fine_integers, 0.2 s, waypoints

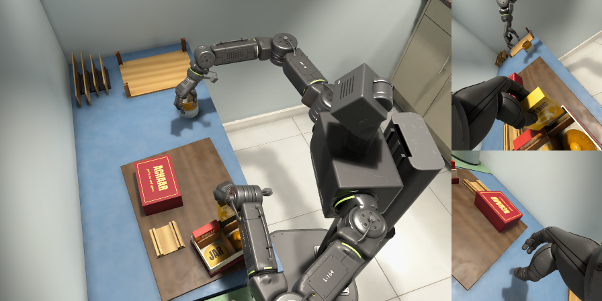R 542 -379 187, -4 8 -100, 87 50 0, 36, tips 12 15 105, 20 63 106, 5 64 106, -9 34 55, -18 32 50. L 399 45 199, 0 0 -100, -48 88 0, 21, tips 13 -22 104, 20 -55 106, 5 -55 105, -8 -35 50, -18 -34 45. Base. Camera 430 589 1163, -2 -61 -79, -100 3 0
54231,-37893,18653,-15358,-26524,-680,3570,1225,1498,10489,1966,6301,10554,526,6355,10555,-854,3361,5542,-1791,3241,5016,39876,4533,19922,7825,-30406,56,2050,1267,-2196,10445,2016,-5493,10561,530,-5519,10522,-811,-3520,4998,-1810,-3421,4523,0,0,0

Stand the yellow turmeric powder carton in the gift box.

54239,-37900,18647,-15359,-26525,-675,3587,1231,1507,10490,1962,6296,10556,523,6361,10551,-863,3363,5487,-1742,3248,4988,39793,4551,19673,7828,-30404,55,570,1246,-2793,10283,1962,-5270,10450,518,-5333,10443,-815,-3482,5032,-1794,-3423,4517,5,-1,2
